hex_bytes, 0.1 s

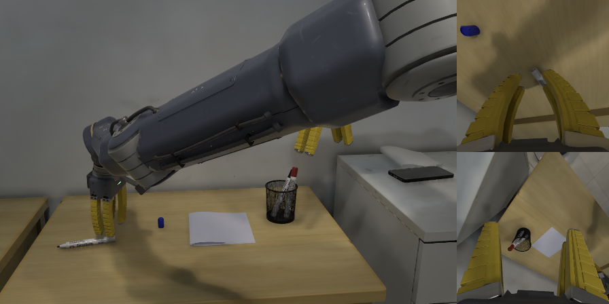R 222 289 975, 0 100 0, -77 0 -64, 110. L -297 493 991, -7 99 12, -20 11 -97, 37. Camera 1275, 0 29 96, 100 0 0

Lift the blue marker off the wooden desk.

8008008008008008000027D88467F97F681C745AC6
